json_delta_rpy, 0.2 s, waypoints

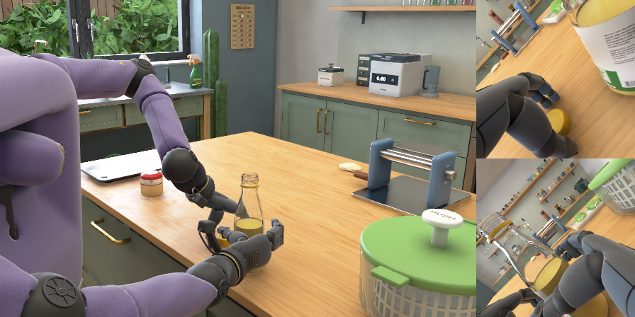R 473 273 83, -23 97 -5, 97 23 0, 83, tips 17 -12 104, 26 92 106, 7 92 106. L 419 371 14, 0 -1 -100, -82 -57 0, 60, tips 17 -4 105, 26 -80 106, 7 -80 106. Camera 530 -578 480, -9 95 -29, 100 9 1

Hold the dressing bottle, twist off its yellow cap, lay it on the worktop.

{"right": {"position": {"x": 8.3, "y": -34.0, "z": 3.3}, "rotation": {"roll": 0.1, "pitch": 0.0, "yaw": 0.1}, "thumb": {"thumb_x": 0.1, "thumb_y": 0.1, "thumb_z": 0.3}, "index": {"index_x": 0.0, "index_y": 0.7, "index_z": -0.1}, "middle": {"middle_x": 0.0, "middle_y": 0.7, "middle_z": -0.6}}, "left": {"position": {"x": 0.8, "y": -0.1, "z": 2.4}, "grip": 0.44, "thumb": {"thumb_x": 1.0, "thumb_y": -18.0, "thumb_z": -1.0}, "index": {"index_x": 0.0, "index_y": 13.0, "index_z": -1.0}, "middle": {"middle_x": 0.0, "middle_y": 7.0, "middle_z": 0.0}}}
